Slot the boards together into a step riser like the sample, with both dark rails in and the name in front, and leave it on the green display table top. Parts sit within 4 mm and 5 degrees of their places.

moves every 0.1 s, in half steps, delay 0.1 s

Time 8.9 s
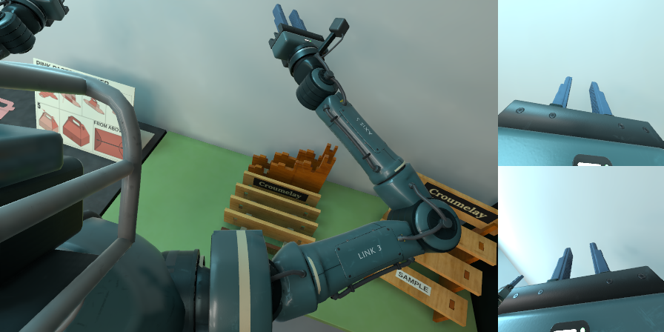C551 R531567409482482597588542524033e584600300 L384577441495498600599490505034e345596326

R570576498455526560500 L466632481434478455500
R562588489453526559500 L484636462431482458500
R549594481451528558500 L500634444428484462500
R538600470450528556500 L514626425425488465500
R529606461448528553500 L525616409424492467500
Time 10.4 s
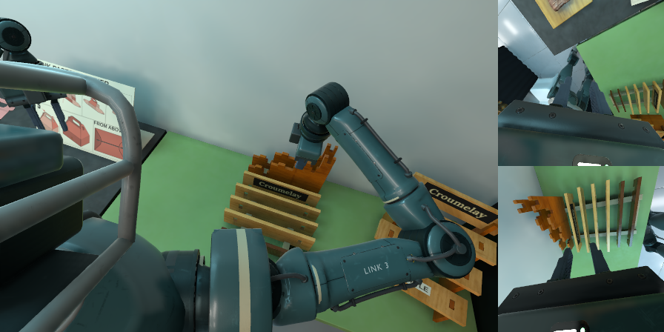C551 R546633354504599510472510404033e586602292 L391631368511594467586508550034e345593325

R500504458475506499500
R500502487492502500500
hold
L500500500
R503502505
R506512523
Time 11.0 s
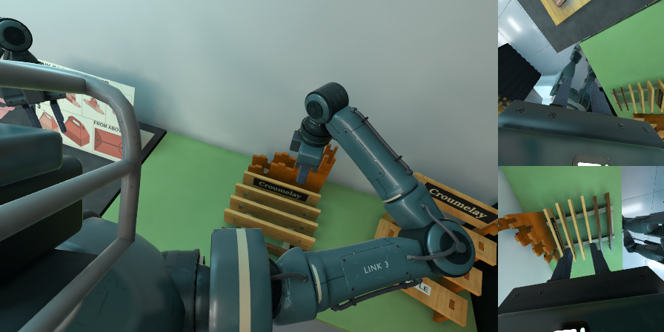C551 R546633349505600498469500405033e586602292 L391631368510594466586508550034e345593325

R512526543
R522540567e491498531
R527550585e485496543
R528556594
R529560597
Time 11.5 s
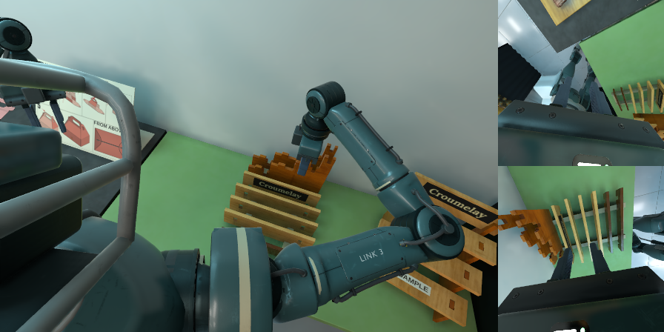C551 R550641362505600498469499405033e584602299 L391631368510594467586508550034e345593325

R529562597
R529562597
R529560597
R529560597
R530558595e445516571
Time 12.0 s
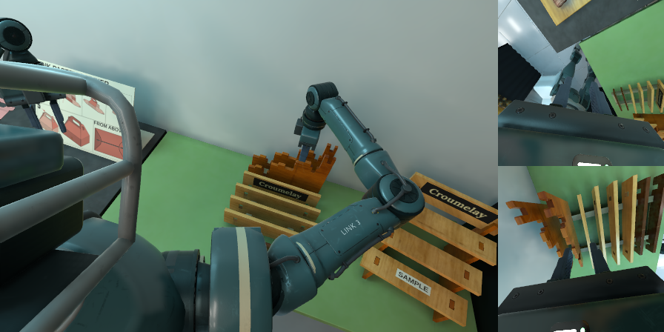C551 R558658388504600498469499405033e575605317 L391631368510594467586508550034e345593325

R528554588e436514573
R521540569
R513528548
R507514525
hold
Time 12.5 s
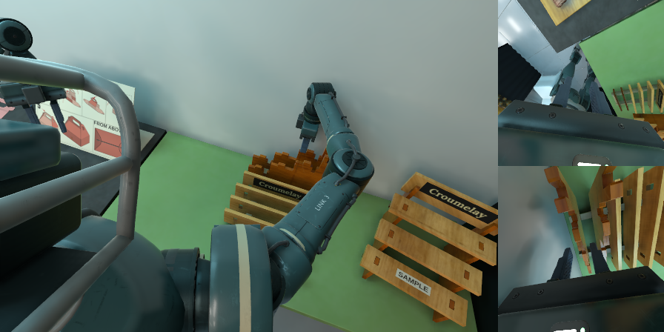C551 R564670408505600498469500405033e559609335 L391631368510594467586508550034e345592325

hold
hold
hold
R501514498
R501528496
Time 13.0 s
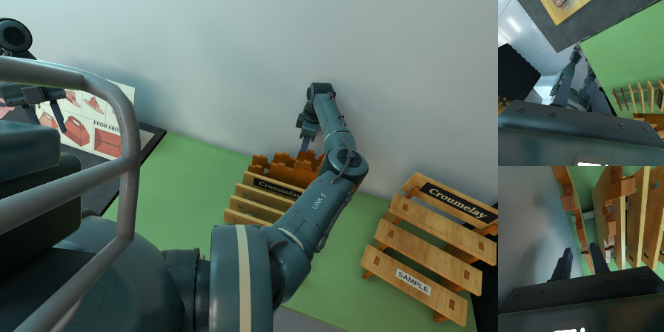C551 R565671409505600499469501405033e559610335 L391631368510594467586508550034e345592325

R504538495498500499500
R504540495
R502542494
R501542496
R502540499
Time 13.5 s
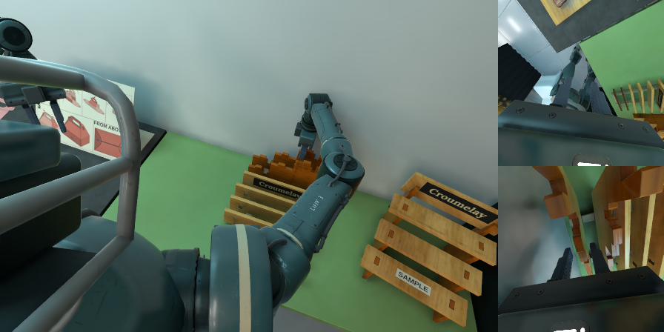C551 R565681407505600498469500405033e559615335 L391631368510594467586508550034e345592325

R502538501
R500530500
R500522500
hold
hold
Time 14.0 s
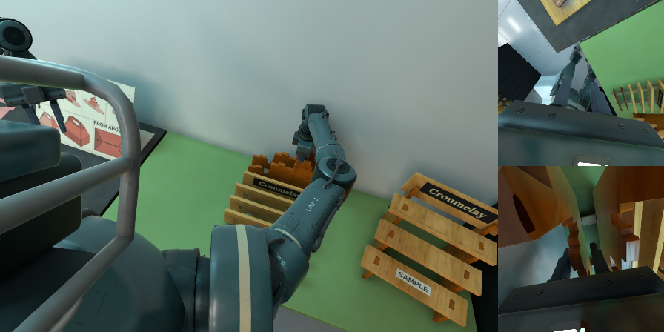C551 R566689407505600498469500405033e557618335 L391631368510594467586508550034e345592325

R500500500
R500500500500500500466
hold
hold
hold
hold
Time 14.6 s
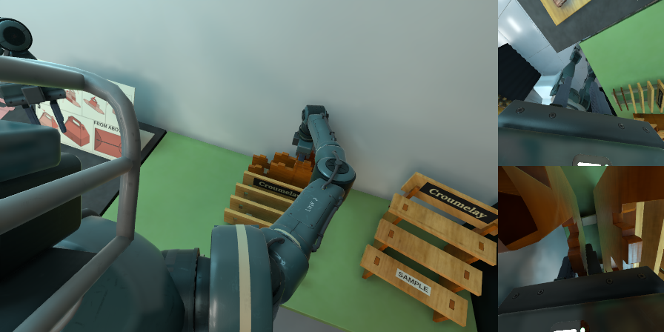C551 R566689407505600498469500405012e557618335 L391631368510594467586508550034e345592325

hold
R500488500
R499466502
R493446502500498500500
R484436504500496500500
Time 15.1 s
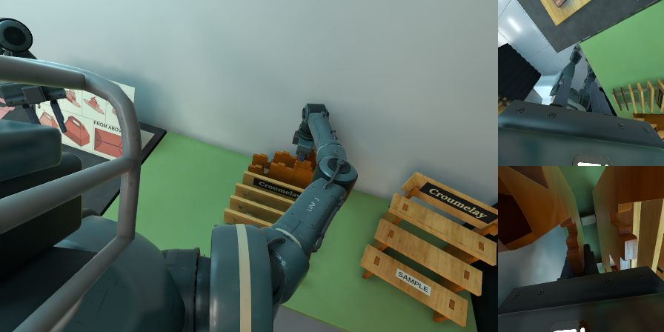C551 R566685407505600498469499405012e558615335 L392631368510594467586508550034e345592325

R472440504500494500500
R458448506500492500500e502472501
R448458507500488500500e496476505
R439466509499486502500e489486507
R441474507499488502500e489488507
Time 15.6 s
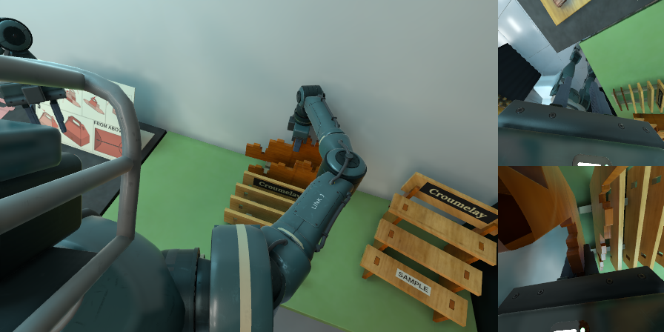C551 R557672409506600498476499403012e559610335 L391631368510594467586508550034e345592325

R452482507502490501500
R470488503500494500500
R487492502
hold
R500500500
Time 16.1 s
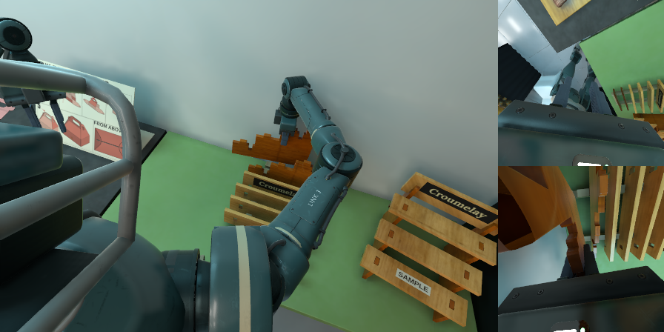C551 R546668410505600498483499401012e556608337 L391631368510594467586508550034e345593325

hold
hold
hold
R472494502500494500500 L509506519e514490510
R442488506500486500500 L518510543e534480525
R408486508500468500500 L524516566e557474538
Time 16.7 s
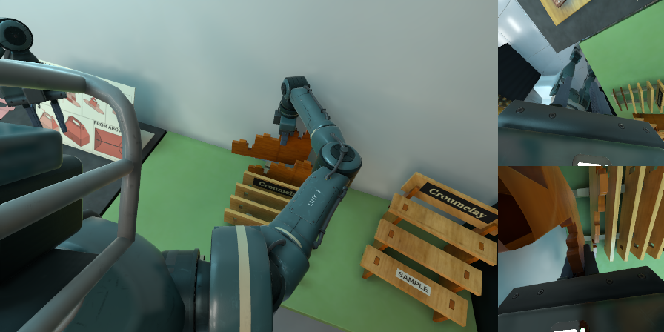C551 R544668410505600498485499401012e556608338 L392631370511594467586508550034e346592326

R388488504499452502500 L526522575e572484547
R376494494499446502500 L523516563
R377502484499450502500 L516512544500500500500
R378512476499456502500 L508506523
R379520472501462502500
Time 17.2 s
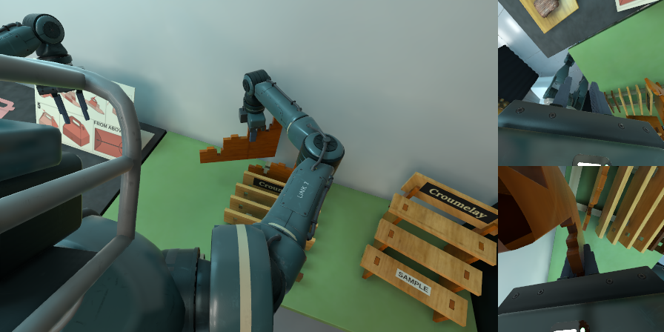C551 R512667409504600500529499404012e545608344 L398636387510593466586509550034e363590337

R380526468502462501500
R382526469500460500500
R381528471500458500500e439510521
R381528473500456500500e431508521
R381526473500454500500e426512517
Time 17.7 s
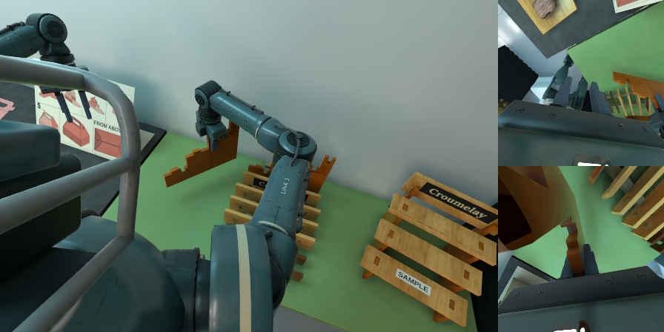C551 R483674402504600502559499420012e534612348 L398636387510593466586508550034e363590337

R381528473500452500500e419518513
R381530473502450501500e414518510
R385532474502450501500e411516505
R402528479500458500500
R425524484500468500500
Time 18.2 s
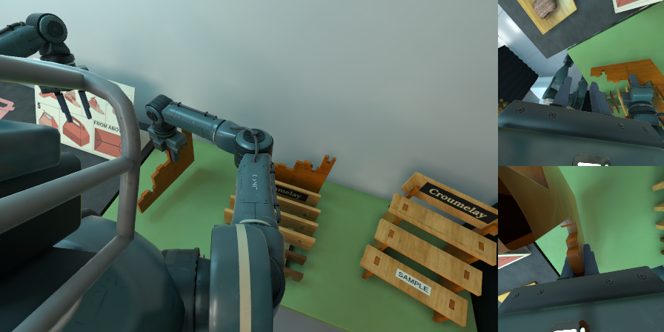C551 R451682394503600504589499454012e511616351 L398636387510593466586508550034e363590337

R459524492502480501500
R484524497
R498516499
hold
hold
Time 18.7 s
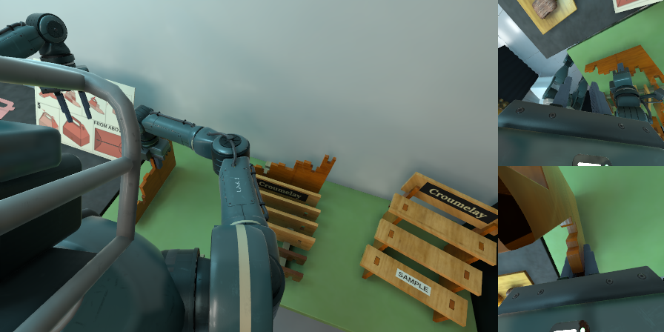C551 R440689392502600505595499469012e501620350 L398636387510593466586508550034e363590337

hold
hold
R500502500
R500508500
R498512499
R498512499
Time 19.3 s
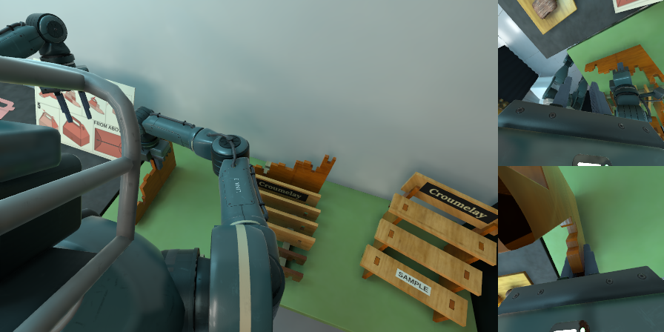C551 R440690392502600505595499469012e501621350 L398636387510593466586508550034e363590337

R501512498
R501510498
hold
hold
R500500500
hold
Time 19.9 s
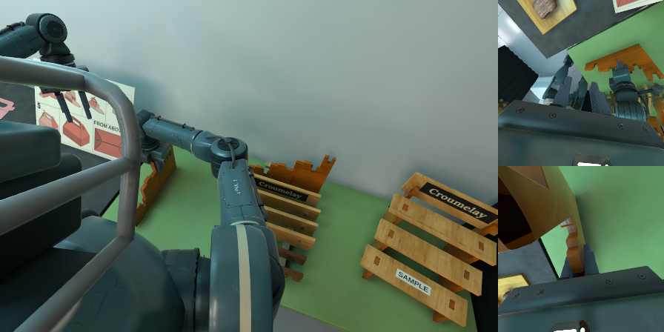C551 R440693392502600504595499469012e500622350 L398636387510593466586508550034e363590337

hold
R499502502502500501512
hold
hold
hold
hold
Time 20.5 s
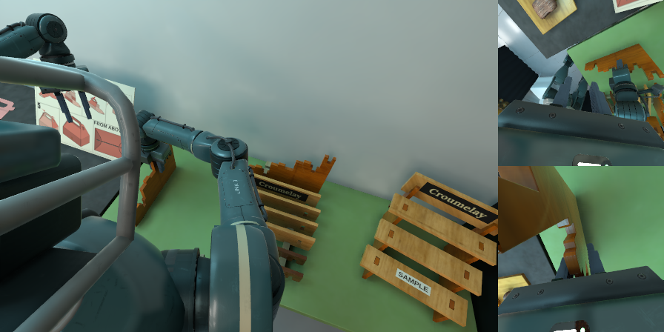C551 R440693392502600505595500469024e500622350 L398636387510593466586508550034e363590337

hold
hold
hold
hold
hold
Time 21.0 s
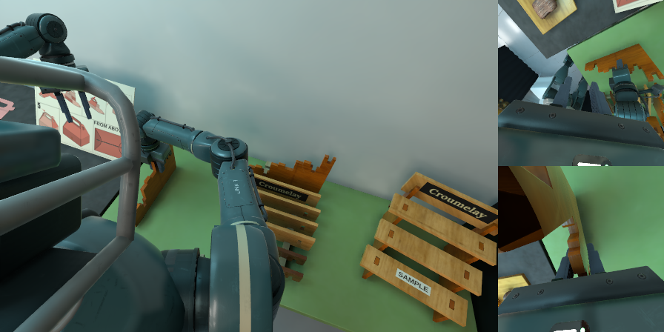C551 R440693392502600505595500469024e501622350 L398636387510593466586508550034e363590337

hold
hold
R501474498
R499446498
R499428498
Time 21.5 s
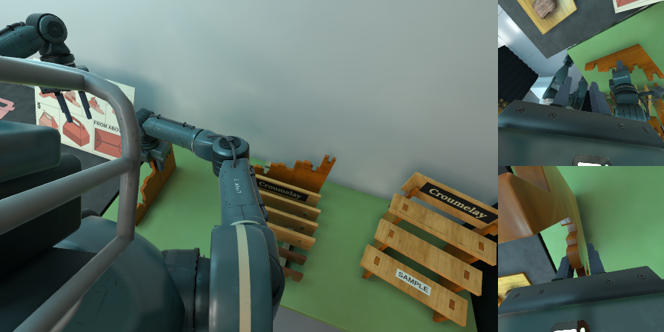C551 R440689392502600505595500469024e501621350 L398636387510593466586508550034e363590337

R499426496500500500510e512456508
R504436495
R514454496498504499500
R540468499498510499500
R568474502500516500500
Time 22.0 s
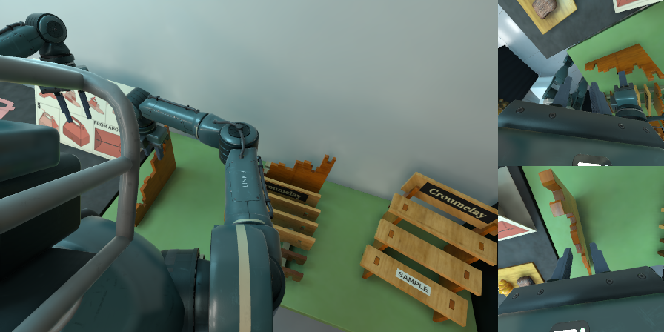C551 R442673391502600505595500467034e505612352 L398636387510593466586508550034e363590337

R596480502499522502500
R615484501498528501500
R623490501498530499500e604492481
R623494501498530499500e600490474
R622494503498532499500e593492469
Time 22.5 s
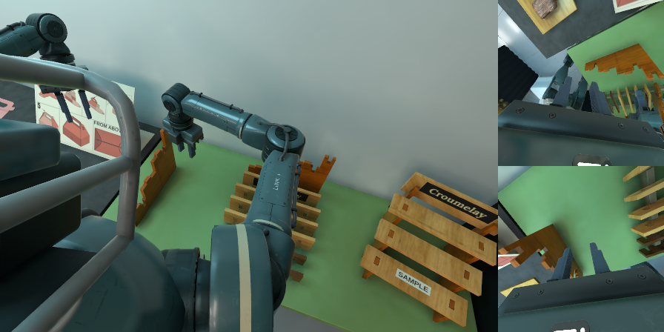C551 R470668391503600504584500446034e529610350 L398636387510593466586508550034e363590337

R622496503498532501500e586496465
R624498504498532499500e581496460
R624500504500536500500e576494456
R624502504500542500500
R624502506498550499500
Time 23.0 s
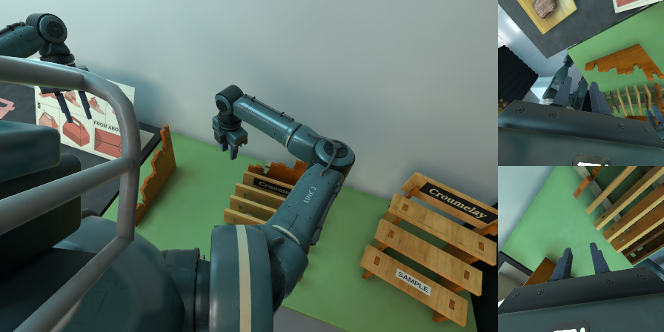C551 R504668392503600502563500422034e553608339 L398636387510593466586508550034e363590337

R623506508498556499500
R621510507498560499500
R622510505499560498500
R622508503499560498500e531494467
R620506503501560498500
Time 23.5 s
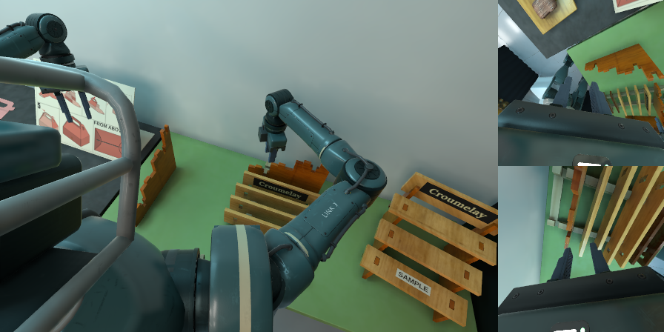C551 R540670394504600499508498400034e568609326 L398636387510593466586508550034e363590337

R612506502501558498500
R589506502501548498500
R560504503501534498500
R531502501501518498500
hold
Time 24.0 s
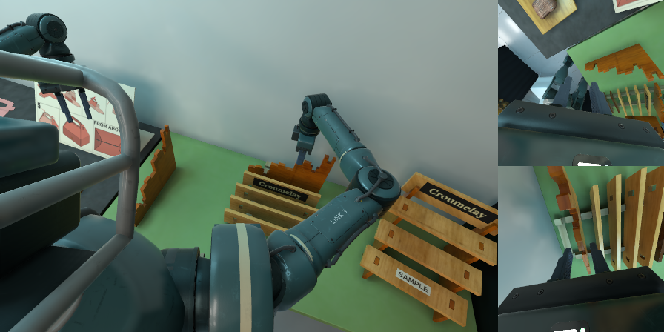C551 R560671394505600497470499404034e571609322 L398636387510593466586508550034e363589337

hold
R498500501500500500500
hold
hold
hold
R500514500
